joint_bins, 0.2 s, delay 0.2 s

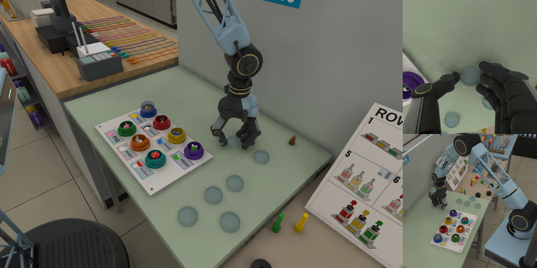R joints 1 47 -9 99 11 32 -2, 750 -92 25, 3 -1 -100, 97 -25 3, 44, tips 0 -34 176, 30 28 177, 0 33 178, -30 27 178. Torso joints 531. Base. Camera 381 -567 548, 35 67 -65, 90 -44 2

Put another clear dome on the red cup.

128 126 128 128 128 130 128 47 128 128 128 128 127 128 128 128 128 128 127 128 128 128 128 128
